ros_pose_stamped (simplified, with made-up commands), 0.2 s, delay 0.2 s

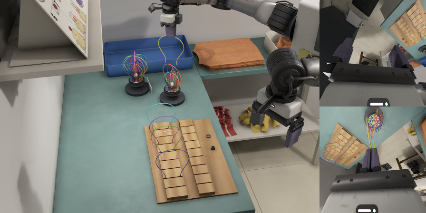R 317 -597 1176, 0 0 -100, -89 -46 -1, 1. L 620 213 1327, 0 0 -100, 0 -100 0, 94. Base. Camera 1278 666 1976, -46 -65 -60, -80 59 -3
right_pose: {position: {x: 0.3172, y: -0.5971, z: 1.1758}, orientation: {x: -0.856, y: 0.518, z: -0.001, w: 0.003}}
right_gripper: {position: 0.0013}
left_pose: {position: {x: 0.6197, y: 0.2125, z: 1.3274}, orientation: {x: 1.000, y: 0.000, z: 0.000, w: 0.000}}
left_gripper: {position: 0.0940}
base: {forward: 0.0000, left: 0.0000, turn_left: 0.000}

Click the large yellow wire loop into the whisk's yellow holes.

right_pose: {position: {x: 0.3145, y: -0.6019, z: 1.1698}, orientation: {x: -0.854, y: 0.520, z: 0.002, w: -0.003}}
right_gripper: {position: 0.0003}
left_pose: {position: {x: 0.6198, y: 0.2125, z: 1.3275}, orientation: {x: 1.000, y: 0.000, z: 0.000, w: 0.000}}
